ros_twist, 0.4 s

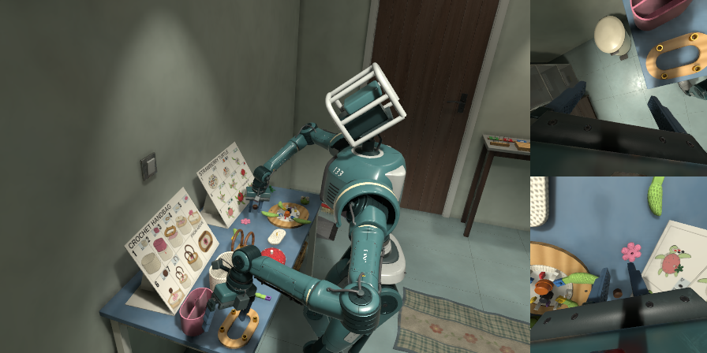R 440 -359 72, 18 -14 -97, 96 25 14, 32. L 426 417 189, 28 13 -95, -70 -65 -30, 110. Base. Camera 256 1146 1003, 8 -89 -45, -100 -10 2

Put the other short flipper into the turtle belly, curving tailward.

right_twist: {linear: {x: 0.128, y: 0.174, z: -0.008}, angular: {x: 0.21, y: 0.29, z: 0.02}}
right_gripper: {position: 0.032}
left_twist: {linear: {x: 0.000, y: 0.000, z: 0.000}, angular: {x: 0.00, y: 0.00, z: 0.00}}
left_gripper: {position: 0.110}
cmd_vel: {linear: {x: 0.000, y: 0.000}, angular: {z: 0.000}}
